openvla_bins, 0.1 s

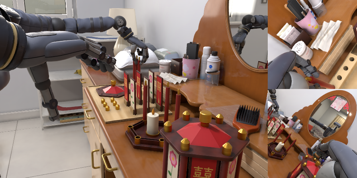R -95 -2 436, 30 69 66, 53 -69 49, 96, tips 15 -12 123, 21 106 124, 4 106 125, -13 107 122, -28 104 102. L 28 -141 1355, -1 95 33, -100 -3 6, 12, tips 15 -32 124, 24 -57 126, 6 -60 125, -10 -40 66, -21 -39 59. Base. Camera 462, 1 -95 -32

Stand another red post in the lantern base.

128 128 128 128 128 128 255 128 128 128 128 128 128 128 128 128 128 128 128 128 128 128 128 127 128 128 128 128 10 128 127 128 128 130 128 128 129 128 128 128 128 128 128 128 128 128 128
